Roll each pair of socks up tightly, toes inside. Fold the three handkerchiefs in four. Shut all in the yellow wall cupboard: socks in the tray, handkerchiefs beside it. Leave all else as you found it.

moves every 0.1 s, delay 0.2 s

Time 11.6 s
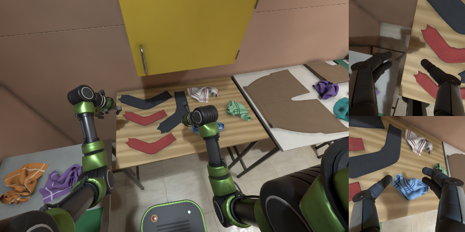C555 R525666370519570569585453524062t500461645i512540647m488540647e550658261 L411668372479595522594513532059t500538645i512462646m488462647e430647278 E491554

R491507494485515511500t500499500i500499500m500499500 L516503489495497494500
R489506494486515510500t500499500i500499500m500499500 L516503489495497494500t500499500
R488505495486515510500 L516503489495498494500t500496500i500503500m500503500
R487504495486515510500t500501500 L517504489495498494500t500498500i500502500m500502500
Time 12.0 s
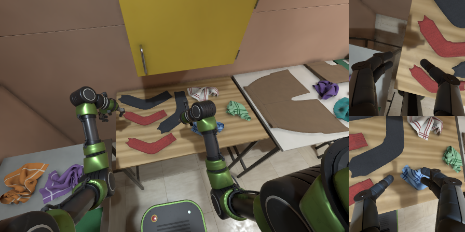C555 R522670367519583553593468516057t500463645i512537647m488537647e548657267 L417670368485598516594508534057t500538645i512463647m488463647e431648277 E491554

R486504496486515510500t500504499i500497499m500497499 L516504489495498495500t500496500i500504500m500504500
R485503497486515510500t500502500i500498500m500498500 L516504489495497495500t500499500i500501500m500501500
R484503498486515510500t500504500i500496500m500496500 L516503488495497495500i500501500
R483502499486515511500t500500501i500500501m500500501 L516503488494498495500i500501500m500501500
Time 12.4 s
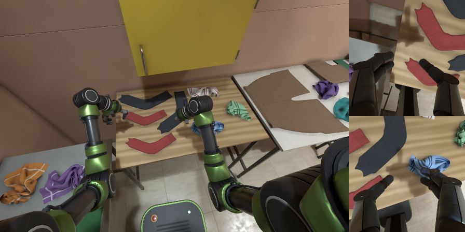C555 R518672366517592536598481503056t500463645i512536647m488536647e547656272 L422671365491599510593504536053t500535646i512465647m488465647e432649276 E491554

R482502499486515511500i500499500m500499500 L515504488494498495500
R481501500486515511500t500501500i500499500m500499500 L514504489494498495500
R480500501486515510500t500501500i500499500m500499500 L510503491
R480499502487514510500 L506501495
